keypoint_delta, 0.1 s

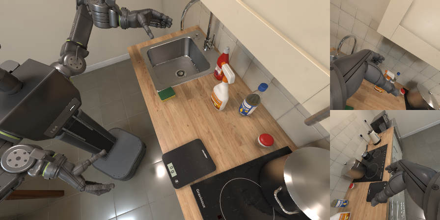R -217 444 56, 83 40 40, 27 35 -90, 81, tips 13 -10 103, 18 89 104, 3 90 105, -11 90 102, -24 88 86. L -47 313 494, 73 33 -60, -63 0 -77, 81, tips 13 10 103, 18 -89 104, 3 -89 105, -11 -90 102, -24 -88 86. Camera 773, -9 87 48, 99 10 0

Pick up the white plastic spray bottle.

R500525501500500500500500500 L499525501501501499501500500
